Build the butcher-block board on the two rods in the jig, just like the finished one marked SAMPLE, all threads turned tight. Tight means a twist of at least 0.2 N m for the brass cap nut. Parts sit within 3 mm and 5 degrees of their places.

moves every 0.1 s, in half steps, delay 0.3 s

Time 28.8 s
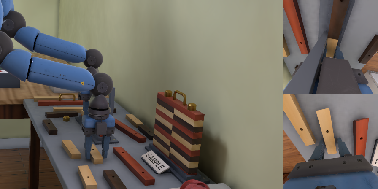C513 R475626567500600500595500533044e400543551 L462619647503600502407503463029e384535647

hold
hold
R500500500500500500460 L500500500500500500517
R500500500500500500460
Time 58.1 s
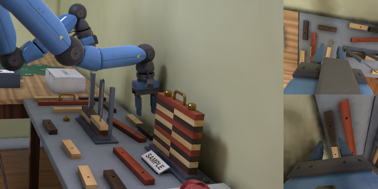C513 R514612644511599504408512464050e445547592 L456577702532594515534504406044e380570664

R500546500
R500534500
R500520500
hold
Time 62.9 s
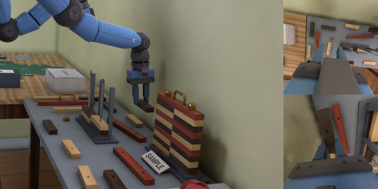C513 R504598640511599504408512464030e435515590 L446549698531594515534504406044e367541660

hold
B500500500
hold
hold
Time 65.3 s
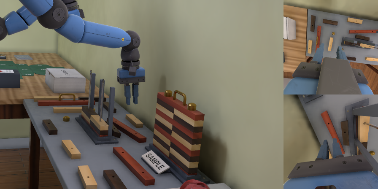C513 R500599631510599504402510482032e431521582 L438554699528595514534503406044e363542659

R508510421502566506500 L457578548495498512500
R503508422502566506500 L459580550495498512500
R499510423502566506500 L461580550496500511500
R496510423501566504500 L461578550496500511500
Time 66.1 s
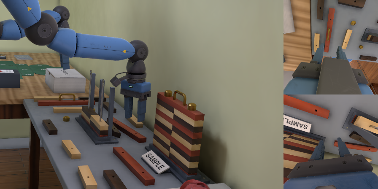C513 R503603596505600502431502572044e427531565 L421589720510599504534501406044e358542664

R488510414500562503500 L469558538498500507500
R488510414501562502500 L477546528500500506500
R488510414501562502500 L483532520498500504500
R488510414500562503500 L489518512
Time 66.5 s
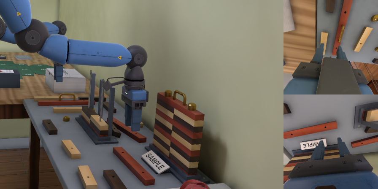C513 R501605578503600501473500596044e422535556 L413606730503600501535500406044e360541669

R490510413500562503500 L495508507
R490510416501562502500
R490510416501562502500
R490510416498560501500
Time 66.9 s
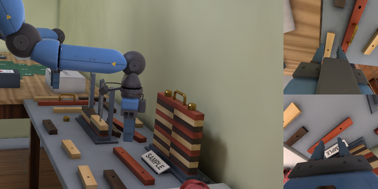C513 R499607561502600501515499599044e419537551 L409612734501600500535499406044e361540672

R488510414498560501500 L500500500
R488508414500560503500
R488508417500558503500
R492508427498550501500
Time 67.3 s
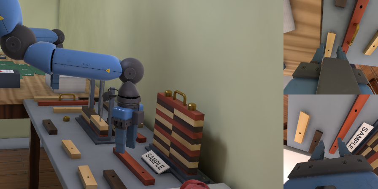C513 R497610542501600501559499581044e418538545 L409612734501600500534500406044e361540672

R494506442500542500500
R495504461500528500500
R496502477497516500500
R499500490497508500500
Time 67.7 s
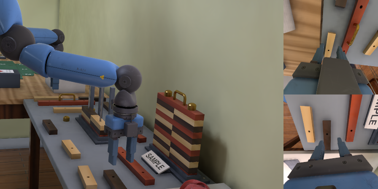C513 R495612524500600501588500548044e418537539 L409612735501600500534500406044e361540672

hold
hold
hold
hold
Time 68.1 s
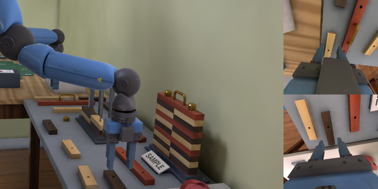C513 R495612518500600500594500534044e419536537 L409612735501600500534500406044e361540672

hold
R499510498
R499522498
R499532498
R500538500
R500540500
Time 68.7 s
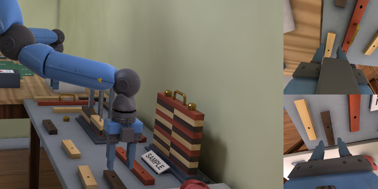C513 R494613518500600500594500534044e419536537 L409612735501600500534500406044e361540672

R500538500
R500530500
R500516500
R499506498
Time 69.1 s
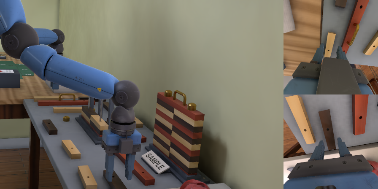C513 R494623518500600500594500534044e423534536 L409612735501600500534500406044e361540672

hold
hold
hold
hold
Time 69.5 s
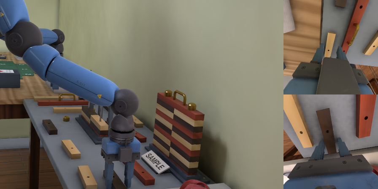C513 R494626518500600500594500534044e424534536 L409612735501600500534500406044e361540672

R498500501500500500460
R498500501500500500460
R500500500500500500460
hold
R500498500500500500470
hold
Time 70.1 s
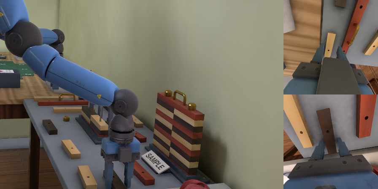C513 R494626518500600500594500534031e424534536 L409612735501600500534500406044e361540672

R500490500
R500476500
R500460503500498500500
R498450510500492500500
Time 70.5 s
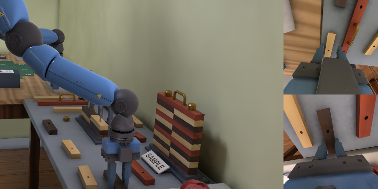C513 R494625518500600500594500534029e423534536 L409612735501600500534500406044e361540672

R494448527503478500500
R490452552503462500500
R489456569500448500500
R487460576500440500500
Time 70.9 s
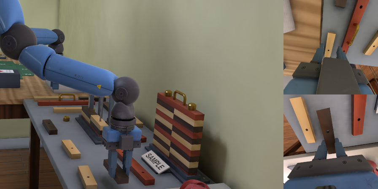C513 R494615520500600501591500542029e418537538 L409612734501600500534500406044e361540672

R487462579500438500500
R488462580500438500500
R488460580501438502500
R488458577501438502500
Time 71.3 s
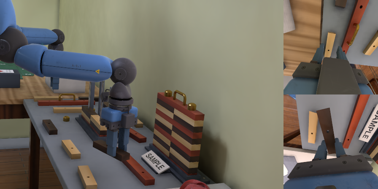C513 R491606537501600500565499576029e411540544 L409612735501600500534500406044e361540672

R487458576501438502500
R488456577503438500500
R489454579502438499500
R488454577500440500500
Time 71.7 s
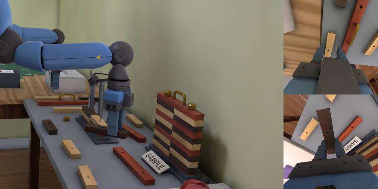C513 R488598552500600500527500596029e409541547 L409612735501600500534500406044e361540672

R488456577501440502500
R488456577503438500500
R490458576502438499500
R492460576502438499500
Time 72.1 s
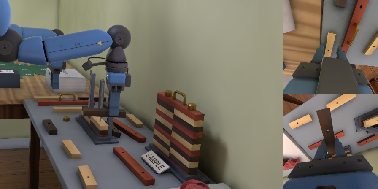C513 R485588569500600501480499598029e408541552 L409612735501600500534500406044e361540672

R495462576502436499500
R494466575502434499500
R494470575500434497500
R495472576500434497500
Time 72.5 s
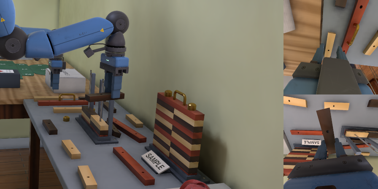C513 R483579587500600502436499577029e410540557 L409612735501600500534500406044e361540672

R494474578502434499500
R489476579503434497500
R484480581502436496500
R479484582502438496500
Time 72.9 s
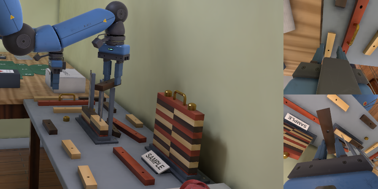C513 R481572606501600503405500530029e414537566 L409612735501600500534500406044e361540672

R478488575502444496500
R479494564503452497500
R483500547502464499500
R487502530502476499500
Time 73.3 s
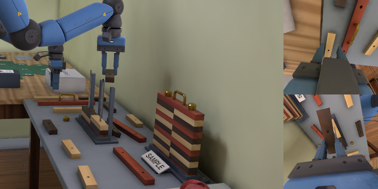C513 R477568623502600504402503483029e415534574 L409612735501600500534500406044e361540672

R492500515502488499500
R495500504500496500500
hold
hold
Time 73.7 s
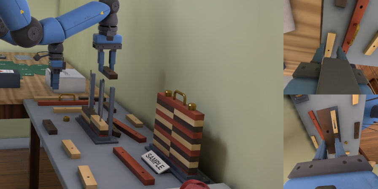C513 R474568631502600506407504464029e415533577 L409612735501600500534500406044e361540672

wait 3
R495500497
R489500494
R482502492
R479502492499500498500
R483504493
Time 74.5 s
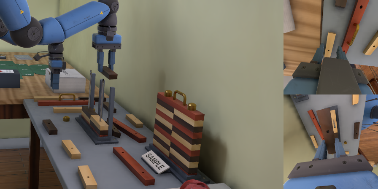C513 R473569631502600506407504463029e414534576 L409612735501600500534500406044e361540672

R490504495
R495506497
R499506498
R500508500
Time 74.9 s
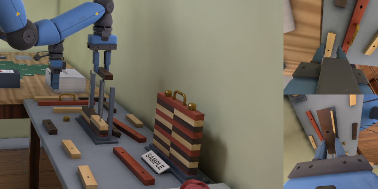C513 R470569629503600505407505463029e412535575 L409612735501600500534500406044e361540672

R499510498
R497512497
R499512496
R500514497
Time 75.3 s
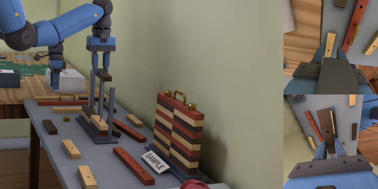C513 R469571629503600505407504463029e411536574 L409612735501600500534500406044e361540672

R500516497
R500520500496500501500
R500520500493500501500
R500512500
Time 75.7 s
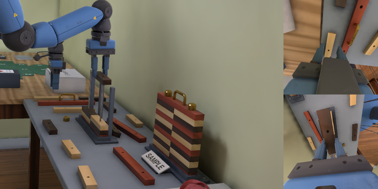C513 R469574628503600505407504463029e410536573 L409612735501600500535500406044e361540672

hold
hold
hold
hold
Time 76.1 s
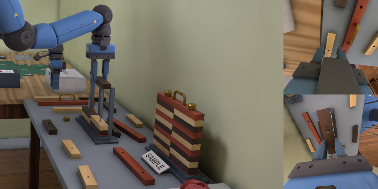C513 R469578628502600502407503463029e410536574 L409612735501600500534500406044e361540672

R500512500 L500504500
R500530500 L500512500
R500546500499500498500 L500518500
R500554500 L497522500501500502500
R500560500 L498524501
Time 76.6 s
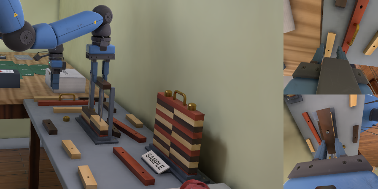C513 R469580628502600502407503463029e410536574 L409613735501600500534500406044e361540673

R500560500 L500524500
R500560500 L500524500
R500558500 L500524500
R500558500 L500524500
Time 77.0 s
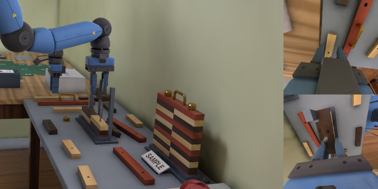C513 R469591629503600501407503463029e409537573 L409618735500600500535500406044e361539673

R500556500499500498500 L500524500
R500540500 L498518501
R500522500 L498508501
R500508500 L500502500
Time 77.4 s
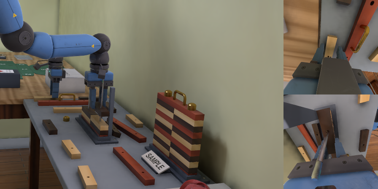C513 R469606629503600501407503463029e410536574 L409624735500600500534500406044e363538675

hold
hold
hold
hold
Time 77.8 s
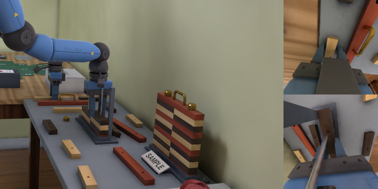C513 R469611629503600501407503463029e410536575 L409626735500600500535500406044e363538676

hold
hold
R502500499
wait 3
R501500502500500500515 L500500500500500500460
L500500500500500500460
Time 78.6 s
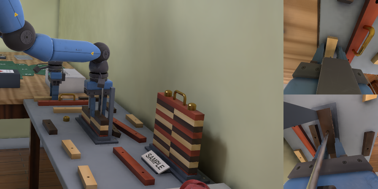C513 R469611629503600501407503463029e410536575 L409626735500600500535500406044e363538676

L500500500500500500460
hold
L500500500500500500460
hold
hold
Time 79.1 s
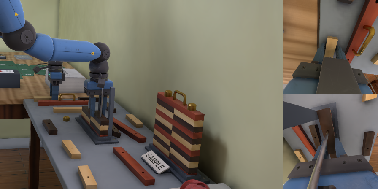C513 R469611629503600501407503463044e410536575 L409626735500600500534500406030e363538676

R499498498
R499494498 L500490500
R500488500 L500474500
R500476500 L502456496500502500500
R499458498 L508444488500506500500
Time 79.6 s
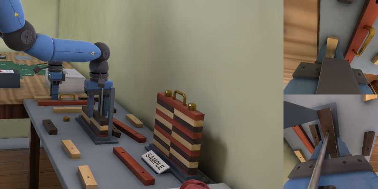C513 R469610629503600501407503463044e410536575 L409626735500600500534500406029e363538676

R499446498 L520440469499516498500
R499438498 L536438444497530500500
R500434497 L550440427498538501500
R502432499 L557442420499542498500
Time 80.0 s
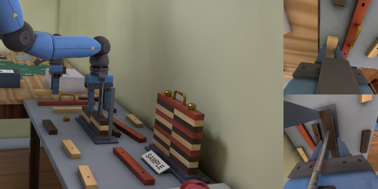C513 R469603629503600501407503463044e409536574 L411616733500600501531500405029e361539672

R500434500 L558442417499544498500
R500436500 L556440419499544498500
R500444500 L556438419499544498500
R500454500 L556438419499544498500
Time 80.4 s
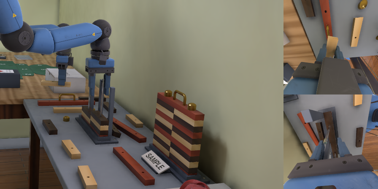C513 R469589628503600501407503463044e409537573 L422602717501600500502500400029e361541665

R507466502 L556438419499544498500
R518476503498498501500 L558440417497544497500
R534486505500496503500 L560442417497544497500
R550492509500492503500 L562444419500542497500
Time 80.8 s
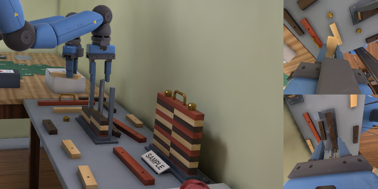C513 R470576629503600501407503463044e411535575 L436587697502600499465500406029e365541660

R566498511498490501500 L560446417500542497500
R577504512498490501500 L559452413500544497500
R577510512500490500500 L558462409500546497500
R569512511500490500500 L556474406500544497500
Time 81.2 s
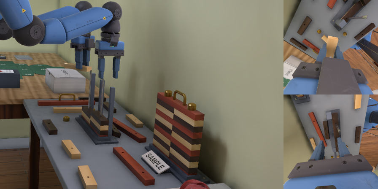C513 R480574631501600500409501458044e419530580 L450574679503600499436501423029e374539657

R558512508500490500500 L548484410500540497500
R545510506502492499500 L539494420500536497500
R531506505502496499500 L526498439502528499500
R520504504500498500500 L517500461500518500500
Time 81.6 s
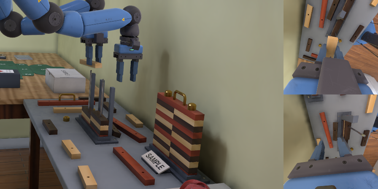C513 R496577633500600499413500451044e432519585 L462568658504600498414503449029e384535652

R510502502500498500500 L507500481499510498500
L502500493
hold
hold
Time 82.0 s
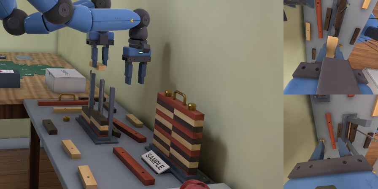C513 R501578634500600500414500449044e436514587 L467568649505600498407503463029e387533648

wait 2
L493500498
L486500496
L479500494
L478502493501498502500
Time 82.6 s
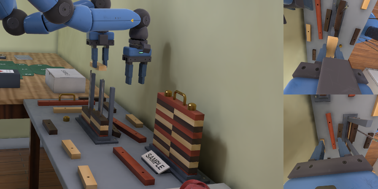C513 R501578634500600500414500449044e436514587 L467568649505600497407504463029e387533648

L483504493
L489504496
L493504498
L499506498
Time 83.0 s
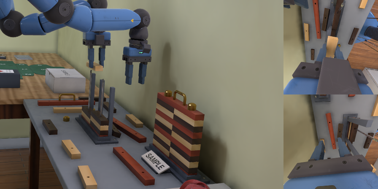C513 R501578634500600500414500449044e436514587 L463569647505600498407504462029e384535648

L500508500
L498510501
L498512501502500499500
L496512501
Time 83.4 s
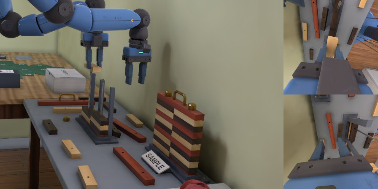C513 R501578634500600500414500449044e436514587 L462570647504600498407503462029e383536647

L496514501
L498518501
L498520501503500503500
L498520501504500505500
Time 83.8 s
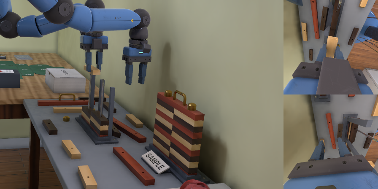C513 R501578634500600500414500449044e436514587 L461573647505600498407504462029e381536647

L500512500
L500504500
hold
hold
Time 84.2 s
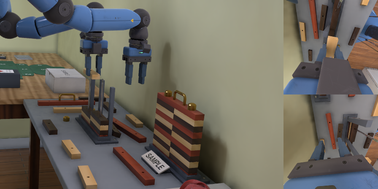C513 R501578634500600500414500449044e436514587 L461577647503600500407503463029e381536647

hold
L500512500
L500530500
L500546500501500502500
L499554498
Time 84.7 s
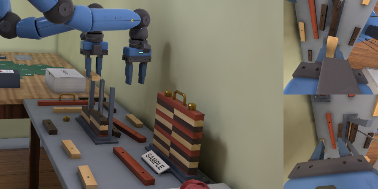C513 R501578634500600500414500449044e436514587 L461578647503600500407503463029e381536647

L499558498
L498560501502500499500
L500560500
L500560500
